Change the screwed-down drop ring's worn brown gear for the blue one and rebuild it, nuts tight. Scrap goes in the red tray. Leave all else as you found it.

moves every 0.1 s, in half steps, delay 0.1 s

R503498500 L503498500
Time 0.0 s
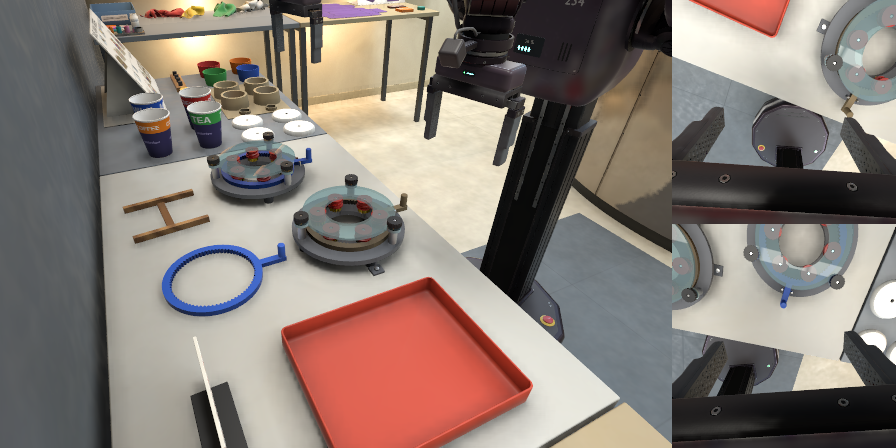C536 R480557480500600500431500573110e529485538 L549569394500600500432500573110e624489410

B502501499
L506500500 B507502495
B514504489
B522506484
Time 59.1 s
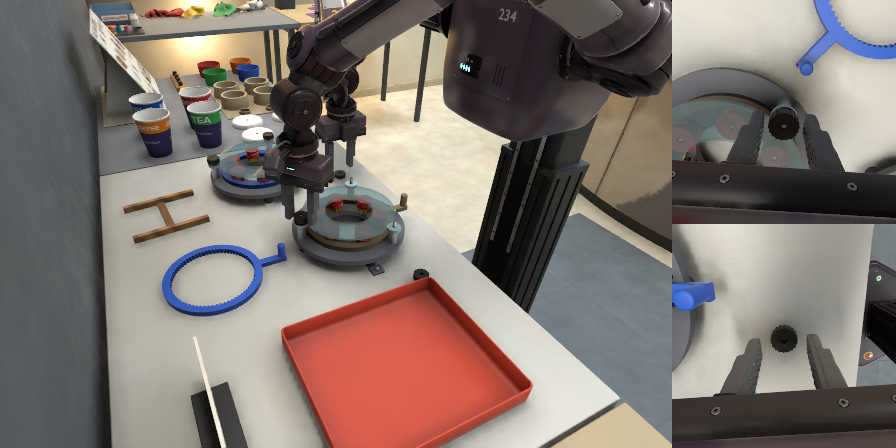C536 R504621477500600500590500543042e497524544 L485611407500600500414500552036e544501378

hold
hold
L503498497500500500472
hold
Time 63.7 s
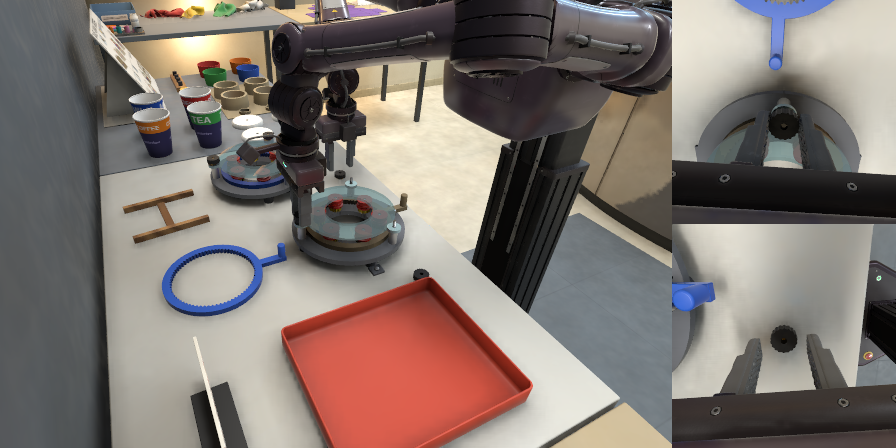C536 R504621477500600500590500543042e497524544 L485611407500600500458500591034e543520366

L502498499
L503498497500508500500
L503498497500548500500
L503498500500588500500e497478515
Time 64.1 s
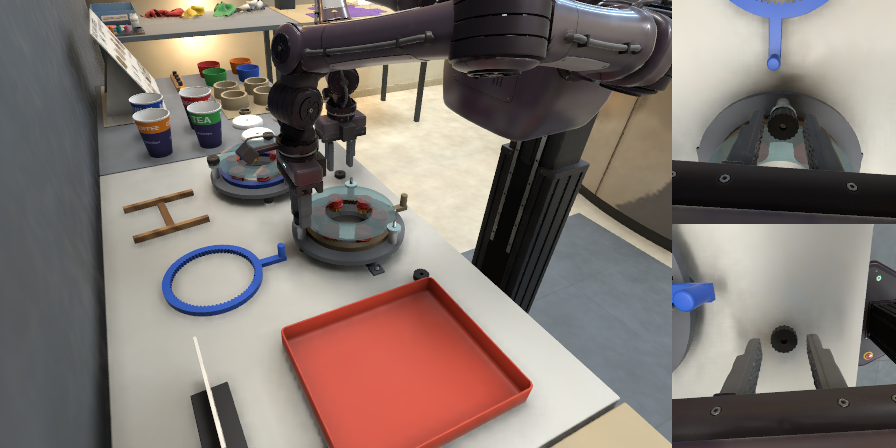C536 R504621477500600500590500543042e497524544 L485611407500600500466500594036e543520366

L503498500500604500500
L502498499500608500500
L504498499501608502500e500470518
L504498499501608502500
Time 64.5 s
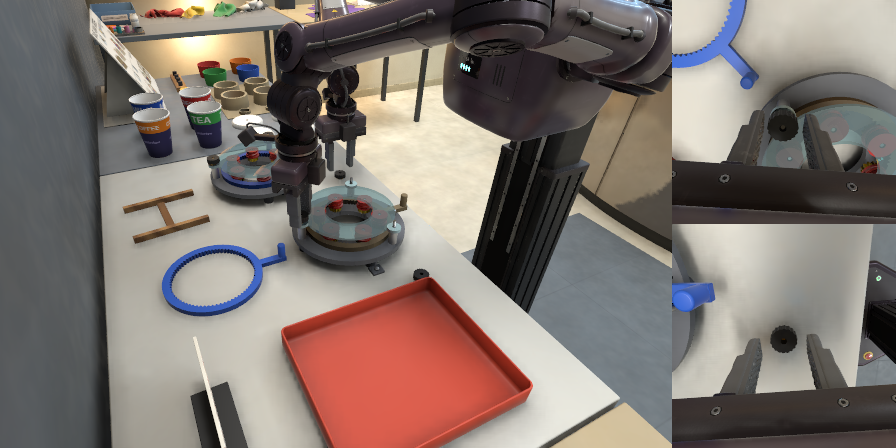C536 R504621477500600500590500543042e497524544 L485611407501600500544500590036e543514368

L503498497500608500500
L503500500500608500500
L503498500501608502500e501472523
L503498497501608502500
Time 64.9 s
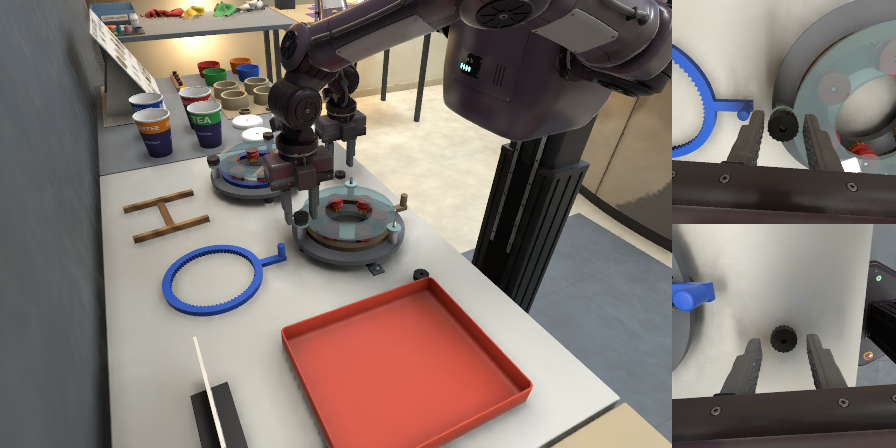C536 R504621477500600500590500543042e497524544 L485611407501600500596499528036e543508372

L503498497500608500500e500484518
L503498500500608500500e498498510
L502498499501608502500e498500504
L502498499501608502500e497502503
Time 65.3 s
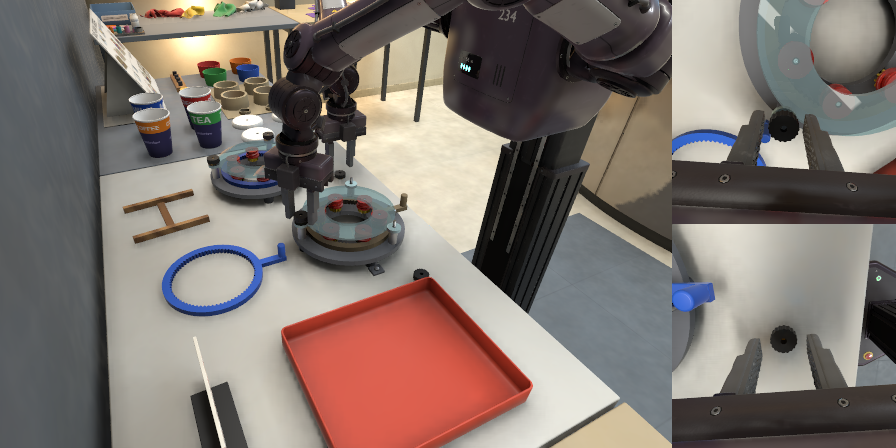C536 R504621477500600500590500543042e497524544 L485611407501600500585500447036e544503375

L503498500500608500500e497504503
L503500500500608500500e497504503
L503500500501608502500e498502501
L503498497501608502500e500500503
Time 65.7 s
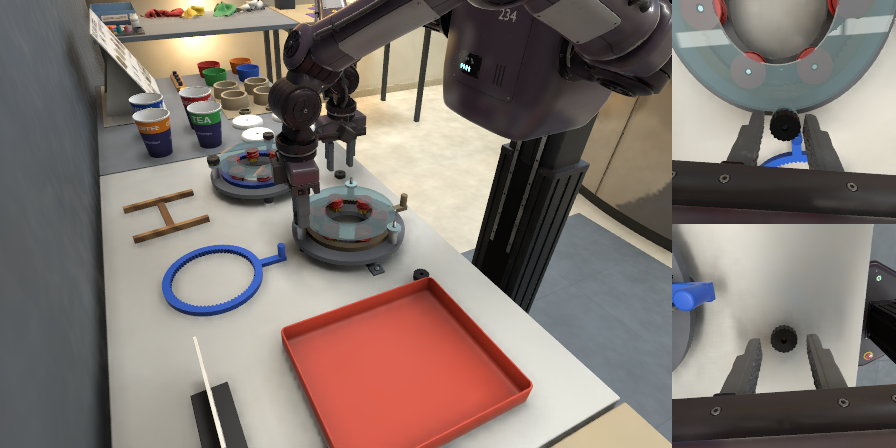C536 R504621477500600500590500543042e497524544 L485611407501600500518500402036e544503376

L503498497500608500500e498502501
L503498500500608500500e497504503
L503500500501608502500e498502504
L503500497501608502500e498500504
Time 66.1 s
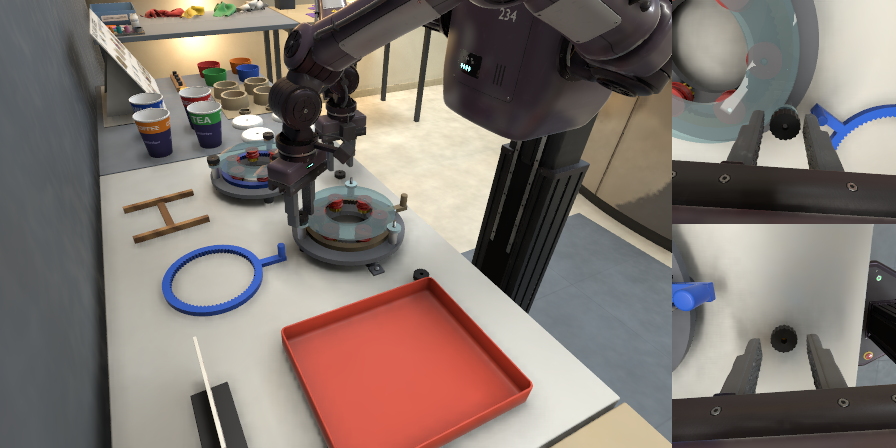C536 R504621477500600500590500543042e497524544 L485611407500600500439500421036e544503376

L504498499500608500500e497502503
L503498500500608500500e497504503
L503500500500608500500e497508500
L502498499500608500500e498502504
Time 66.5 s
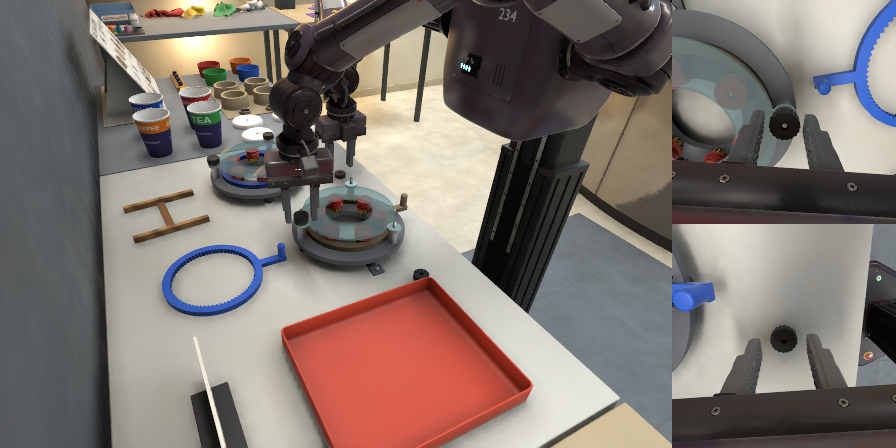C536 R504621477500600500590500543042e497524544 L485611407500600500400500492036e544503376

L502498499500608500500
L504498499500602500500
L504498499500562500500
hold
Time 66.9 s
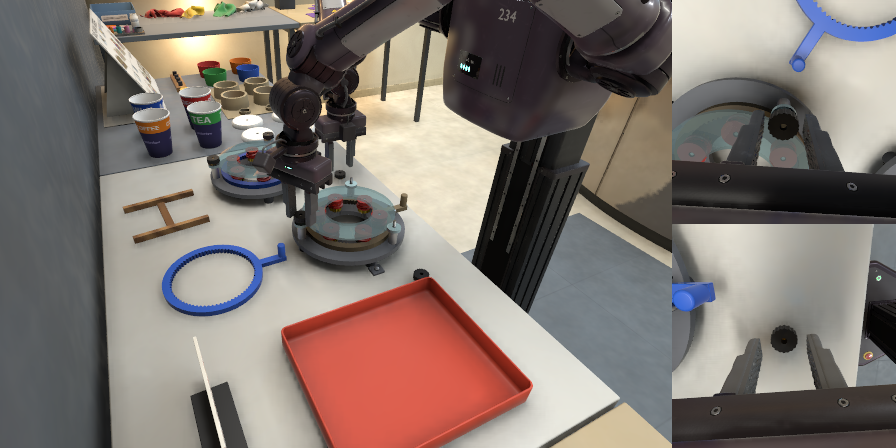C536 R504621477500600500590500543042e497524544 L485611407500600500423500564036e545500379

L502498499500502500500
L503498497500500500473
hold
hold
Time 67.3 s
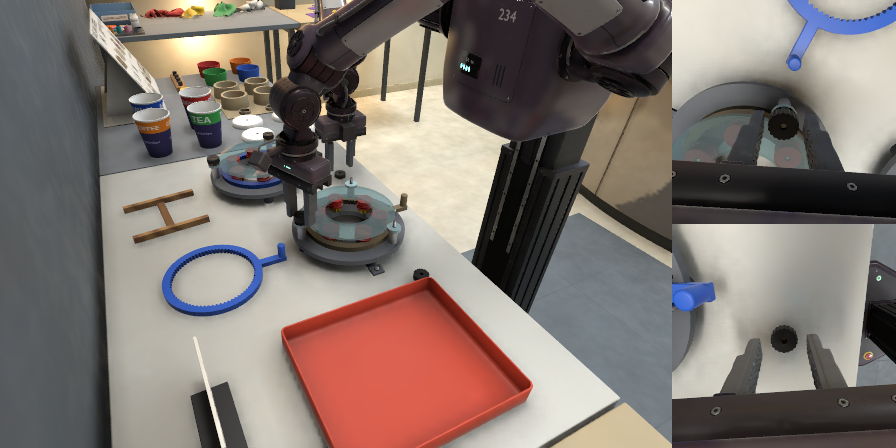C536 R504621477500600500590500543042e497524544 L485611407500600500425501566036e545499379

hold
hold
hold
L503500500501492502500
L503500500501454502500
